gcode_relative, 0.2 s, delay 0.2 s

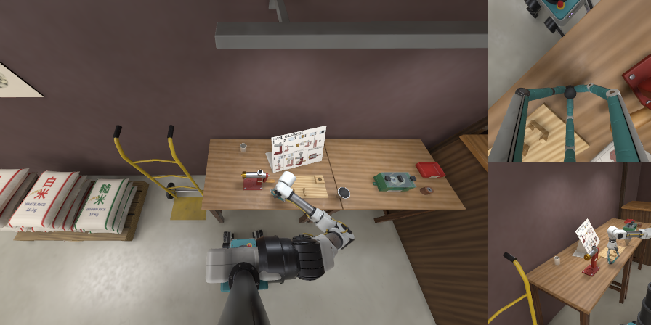R 394 -265 20, 0 0 -100, 96 29 0, 19, tips 0 -15 197, 15 9 199, -12 8 199. Base. Camera 43 -12 1166, 48 -2 -87, -4 -100 0

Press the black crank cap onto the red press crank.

G91 G1 X24.3 Y5.0 Z40.3 A11.6 B-0.1 C-1.9 S32.4
